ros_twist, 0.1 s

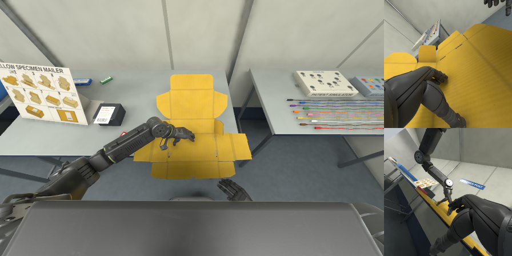R 191 -139 790, 51 55 -66, 45 49 75, 81, tips 13 -11 103, 18 89 104, 3 90 105, -11 91 102, -24 88 86. L 426 43 793, 1 -4 -100, -28 96 -4, 81, tips 12 11 102, 18 -89 104, 3 -90 105, -11 -90 102, -24 -88 86. Base. Head 0 57. Camera 118 0 1413, 54 0 -84, 0 -100 0

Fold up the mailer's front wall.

right_twist: {linear: {x: 0.018, y: 0.075, z: -0.127}, angular: {x: 0.14, y: -0.24, z: -0.60}}
right_gripper: {position: 0.081}
right_thumb: {thumb_x: 0.000, thumb_y: 0.000, thumb_z: 0.000}
right_index: {index_x: 0.000, index_y: 0.000, index_z: 0.000}
right_middle: {middle_x: 0.000, middle_y: 0.000, middle_z: 0.000}
right_ring: {ring_x: 0.000, ring_y: 0.000, ring_z: 0.000}
right_little: {little_x: 0.000, little_y: 0.000, little_z: 0.000}
left_twist: {linear: {x: 0.000, y: 0.000, z: 0.000}, angular: {x: 0.00, y: 0.00, z: 0.00}}
left_gripper: {position: 0.073}
left_thumb: {thumb_x: 0.000, thumb_y: 0.000, thumb_z: 0.000}
left_index: {index_x: 0.000, index_y: 0.000, index_z: 0.000}
left_middle: {middle_x: 0.006, middle_y: 0.010, middle_z: 0.001}
left_ring: {ring_x: 0.000, ring_y: 0.000, ring_z: 0.000}
left_little: {little_x: 0.000, little_y: 0.000, little_z: 0.000}
cmd_vel: {linear: {x: 0.000, y: 0.000}, angular: {z: 0.00}}
head: {pan: 0.00, tilt: 0.00}
